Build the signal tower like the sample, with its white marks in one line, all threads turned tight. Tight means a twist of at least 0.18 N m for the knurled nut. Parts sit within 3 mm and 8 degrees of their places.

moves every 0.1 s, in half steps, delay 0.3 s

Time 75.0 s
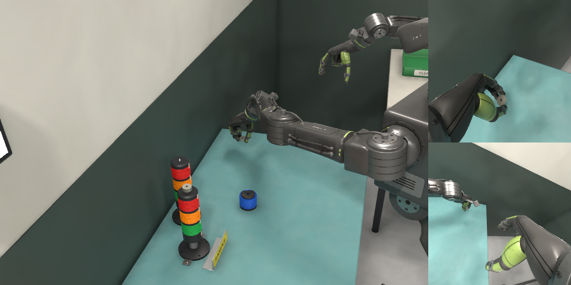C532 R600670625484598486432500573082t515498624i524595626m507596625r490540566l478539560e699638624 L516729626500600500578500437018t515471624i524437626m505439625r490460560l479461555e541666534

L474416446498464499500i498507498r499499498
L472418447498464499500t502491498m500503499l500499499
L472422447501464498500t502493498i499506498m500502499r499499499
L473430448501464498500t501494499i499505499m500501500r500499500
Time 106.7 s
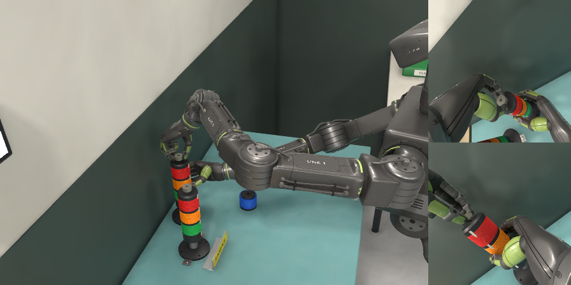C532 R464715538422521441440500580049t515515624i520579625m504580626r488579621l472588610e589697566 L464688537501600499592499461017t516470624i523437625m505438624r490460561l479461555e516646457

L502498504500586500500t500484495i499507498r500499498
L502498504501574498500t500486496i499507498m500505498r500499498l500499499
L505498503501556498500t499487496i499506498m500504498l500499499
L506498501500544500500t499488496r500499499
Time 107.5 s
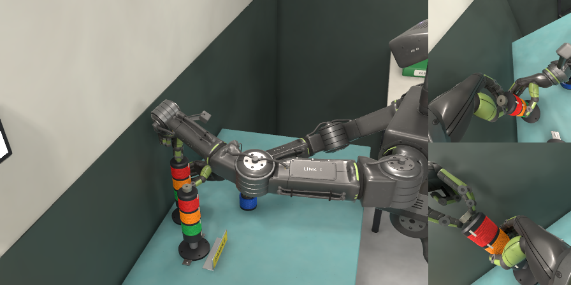C532 R464715538422521441440500580049t515515624i521579626m504580626r488579622l472588610e589697566 L463688538500600500505500400019t516471624i523437625m506438625r490458556l478459551e516653464

L507498500498504499500t500480494
Li499510497m500508497
hold
Lt499482494i499509497m500507497
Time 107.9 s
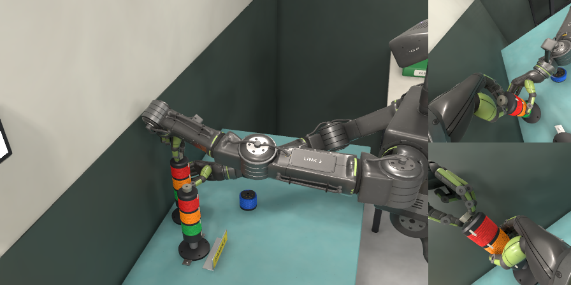C532 R464715538422521441440500580049t516515624i521579626m504581626r488580622l472588610e589697566 L463687539500600501486501401018t516471624i523437625m506438624r490457556l478458550e519650475

L507498500500498500500t500491498i499504499m500503499
L507498500500496500500t500501500i499500500m500499500
L506498499499484502500t500502500i500497500m500498500
L506498499499468502500t500504500i500495500m500496500e482514430
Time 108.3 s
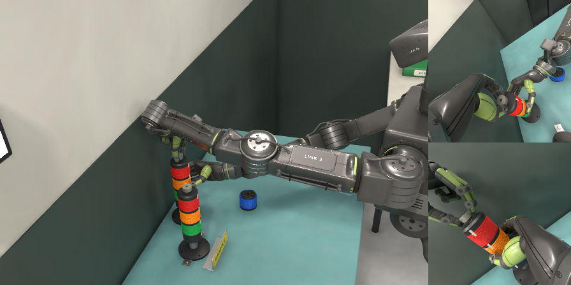C532 R464715538422521441440500580049t516515624i521579626m504581626r488580622l472588610e589697566 L463688538500600500485500401018t516470624i524437625m506438624r490457556l478458550e520649478

L507498497500450500500t500505500i500493500m500493500r500502502l500501502
L506498499502432501500t500505499r500501504l500501503
L504498500502420501500t500503500m500495501r500502507l501502506
L506496501503416499500l501501503
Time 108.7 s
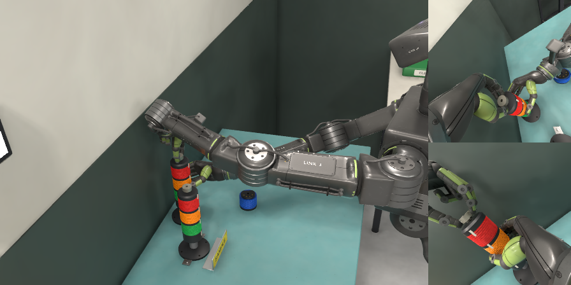C532 R464715538422521441440500580049t516515624i521579626m504580626r488579622l472588610e589697566 L463688538499600499498499400024t516474624i524434625m506436624r490457556l478458550e517652468

L506496501503412499500r500500504e502470482
L504498500500410500500r500500502l500500502
L504496500500408500500r500500502
L503496502502406501500r500500502
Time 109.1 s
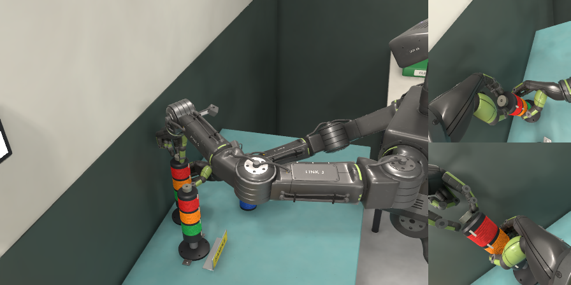C532 R464715538422521441440500580049t516515624i521579626m504580626r488579622l472588610e589697566 L463688538500600500551500414034t516478624i523429625m506429625r490459562l478460556e515651454

L504498500502404501500l500500502
L504498500500404500500r500500501e514482579
L504496500500404500500r500501501l501500501
L504496500500404500500
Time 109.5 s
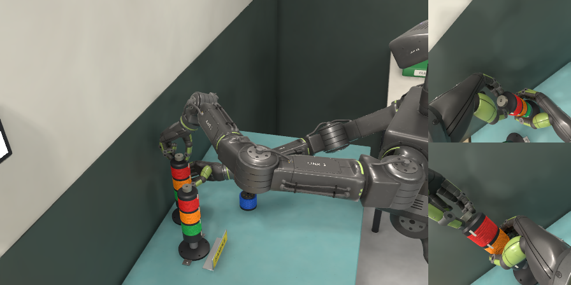C532 R464715538422521441440500580049t516515624i521579626m504580626r488579622l472588610e589698566 L463688537500600500594500466034t515478624i523429625m506429625r490459564l478460557e516645457

L507500500501408498500l501501501
L507500500501438498500
L507500500498476499500
hold
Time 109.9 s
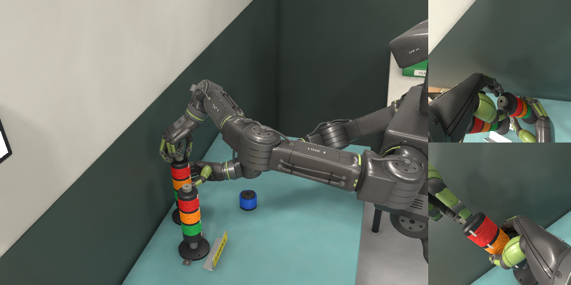C532 R464715538422521441440500580049t516515624i521579626m504580626r488579622l472588610e589698566 L463688537499600500593501536034t516478624i523429625m506429625r490460566l478460559e520643476

L504498498500500500500
hold
Lt499496500i500503500m500504500
L504496500500502500500t499495500i500504500m500505500
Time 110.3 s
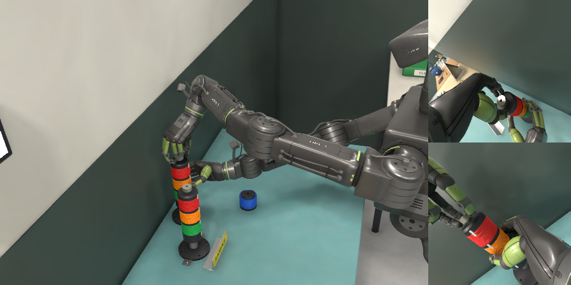C532 R464715538422521441440500580049t516515624i521579626m504580626r488579622l472588610e589698566 L464688537500600500580500560034t516478624i523429625m506429625r490460566l479461560e524644486

L503496499500504500500t500495500i500504500m500505500
L503496499500504500500t500495500i500505500m500505500
L503496499500506500500t500496500i500504500m500504500
L503496499500520500500t500499500i501500500m500501500
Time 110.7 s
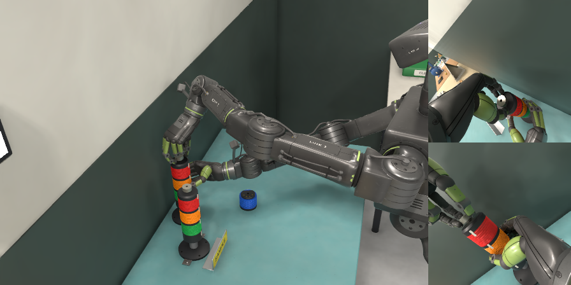C532 R464715538422521441440500580049t516515624i521579626m504580626r488579622l472588610e589698566 L464688537500600500580500559029t515476624i523431625m506432626r490460566l479461560e524644485

L503498499500536500500t501491498i500502499m500503498r500500499l500500499
L503498499500560500500t502481494i499507498m500507496r500500497l500500497e478494432
L501498498500582500500t502474491i498511497m500511495l501500497
L501498498500592500500i498510497r500500497l501499497
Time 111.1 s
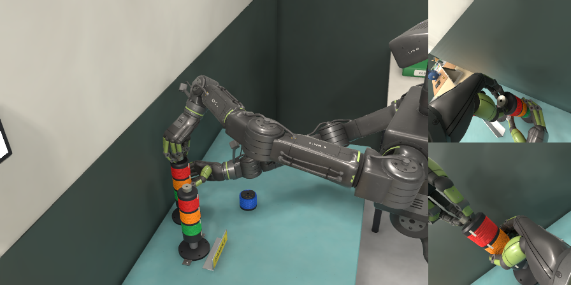C532 R464715538422521441440500580049t516515624i521579626m504580626r488579622l472588610e589698566 L463688537500600500585500553022t515473625i524435625m506436626r490460566l479461560e522644482

L502496501500596500500t501475491i498512496m500512496r500500497l501499497e485512422
L502496501500596500500t501476491
L503496502500596500500t500477492i499511497m500511496r500500497l500500498
L502498504502592501500t500479493i499510497m499509496r500499497l500500498
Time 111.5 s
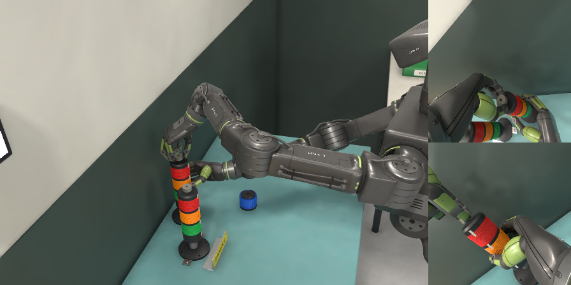C532 R464715538422521441440500580049t516515624i521579626m504580626r488579622l472588610e588698566 L463688537501600500600499491018t516470624i523436625m506438624r490460563l479461556e517644461

L501498503502590501500t500481494i499508498l500500498
L502498501500588500500t499483495i498507498m500507497r500499497l500499498
L503498502500586500500t499485495i498506498m500506498
L505498503500578500500t499486496i499506498m500505498r500499498l500499499
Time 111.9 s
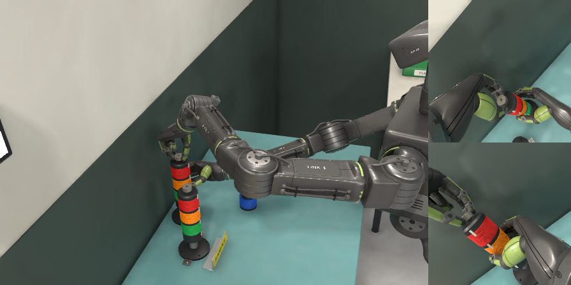C532 R464715538422521441440500580049t516515624i521579626m504580626r488579622l472588610e589698566 L463688538500600500576500435017t516470624i524437625m506438625r490460560l479460554e516648453

L505498503500560500500t499487496m500505498l500499499
L503498502500544500500t499486496r500499499
L504498500500538500500m500506498r500498499
L504496500499538502500t499485495
